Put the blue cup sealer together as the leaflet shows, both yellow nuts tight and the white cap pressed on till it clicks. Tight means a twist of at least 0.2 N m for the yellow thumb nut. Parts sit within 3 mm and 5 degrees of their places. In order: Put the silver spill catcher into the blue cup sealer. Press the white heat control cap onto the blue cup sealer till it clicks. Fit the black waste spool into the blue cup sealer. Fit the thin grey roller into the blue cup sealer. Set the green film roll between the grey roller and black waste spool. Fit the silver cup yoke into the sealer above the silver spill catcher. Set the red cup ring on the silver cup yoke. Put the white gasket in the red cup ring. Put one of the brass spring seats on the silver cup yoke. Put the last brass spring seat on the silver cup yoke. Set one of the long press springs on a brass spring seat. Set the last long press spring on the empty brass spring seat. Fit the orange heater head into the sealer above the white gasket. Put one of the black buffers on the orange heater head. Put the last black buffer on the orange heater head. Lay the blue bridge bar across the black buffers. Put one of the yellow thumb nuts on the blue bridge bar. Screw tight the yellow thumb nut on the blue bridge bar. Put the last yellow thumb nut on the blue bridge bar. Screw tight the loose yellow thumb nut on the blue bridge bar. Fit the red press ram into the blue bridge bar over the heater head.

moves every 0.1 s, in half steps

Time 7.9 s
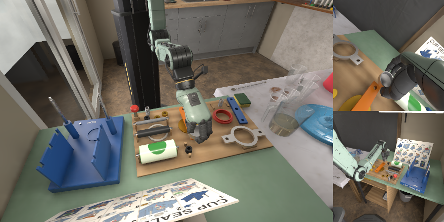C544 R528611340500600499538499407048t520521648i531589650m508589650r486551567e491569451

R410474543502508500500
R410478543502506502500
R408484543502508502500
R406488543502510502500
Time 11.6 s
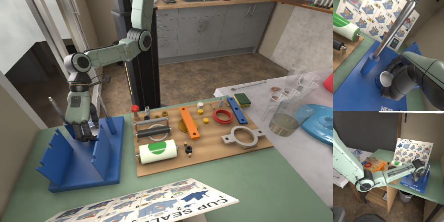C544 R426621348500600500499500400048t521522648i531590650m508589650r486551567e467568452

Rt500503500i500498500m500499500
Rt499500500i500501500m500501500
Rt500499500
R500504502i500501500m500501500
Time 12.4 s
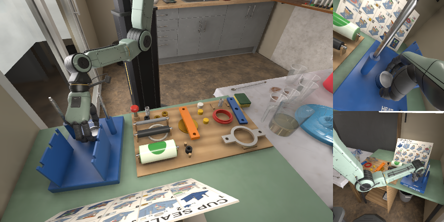C544 R426621349500600499499499400054t521518648i531593650m508590649r486551567e467568452

Rt500499500i500501500m500506501
R500500500m500505501
R500478500m500503500r500499502
R500452502t499503500i500498500m500498500r500497512
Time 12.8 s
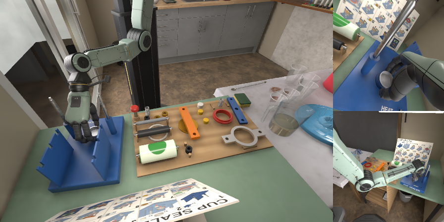C544 R426620349500600500499500400060t521517648i531595650m508597650r487551568e467568452

R503440514500498500500t499506500i500495500m500494500
R507440530500496500500t499509500i500492500m500491500
R512456556500488498500t499504500i500495500m500495500r500500503
R519476583502478498500t500503500i500495500m500495500
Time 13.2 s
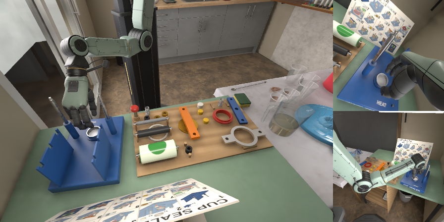C544 R427608356500600499504499400045t520524648i531588650m508589650r487548579e468570456

R529488593502474500500t500502500i500496500m500495500
R539492592502474500500t500503500
R557494580502474498500t500503500
R576496565502472498500i500498500m500499500r500500499
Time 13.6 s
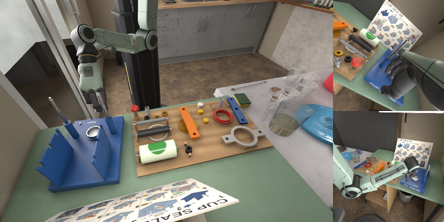C544 R436605375499600499523499403039t520526648i531585650m508584650r487548580e475573468

R588498545502472498500t500499500i500499500m501500500r500501500
R597498528502474498500t500501500
R601498520502476498500i500501500
R603500518502476498500
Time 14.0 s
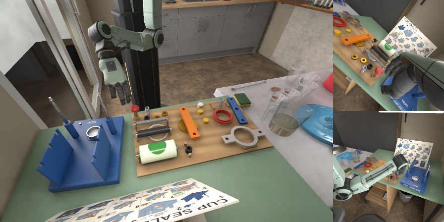C544 R457604383499600499542500409037t520527648i531584650m509584650r487549580e483574477

R603500516502478498500r500499500
R603500516500478498500
R601500518500476498500
R601500518500476498500
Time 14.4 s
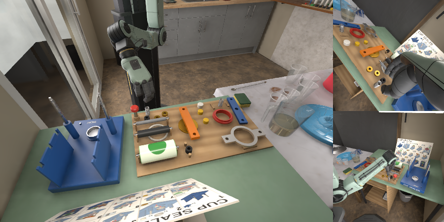C544 R479604386499600500557501418037t520528648i531584650m509584650r487548580e486574485

R601500518500474498500
R601502518500474498500
R601502518500476496500
R601502518500476496500
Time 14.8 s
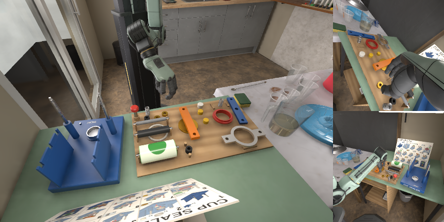C544 R499604390499600500570501428037t520528648i531584650m509584650r487548580e486574489

R601502518500476498500
R603502520500476498500
R603502520500476496500
R599502518500476496500
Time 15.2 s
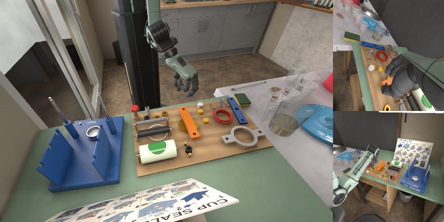C544 R524604395499600500583501444037t520528648i531584650m509584650r487548580e484574488

R593506515500474496500
R581518515500476498500
R562542510500484498500
R542562508
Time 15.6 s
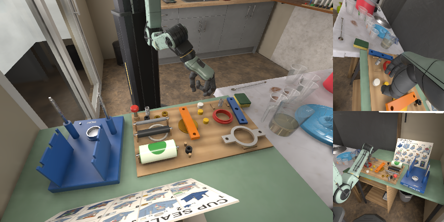C544 R540607397499600500590501457037t520528648i531584650m509584650r487548580e484574483

R522562505
R506550502
R500528500
hold
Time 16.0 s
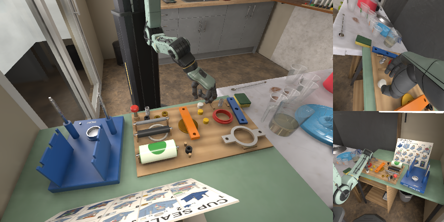C544 R544620398500600500591501459037t520528648i531584650m509584650r487548580e483574485

hold
hold
hold
R498514498
R496528496
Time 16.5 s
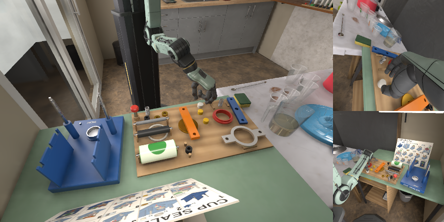C544 R544620398500600500591500459037t520528648i531584650m509584650r487548580e483574485

R498532496
R500530498t500501500i500498500m500498500
R500524500t500504500i500495500m500495500
R500518502
